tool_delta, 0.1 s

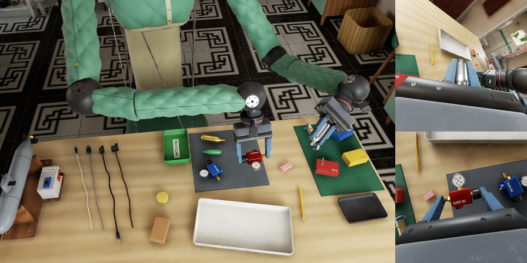R 167 852 627, 10 92 -37, -98 4 -17, 82. L 345 757 623, -65 30 -70, -71 -58 40, 21. Camera 920, -1 76 65, 100 2 0

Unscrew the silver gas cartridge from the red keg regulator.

R491506505500501493490 L500500500500500500479
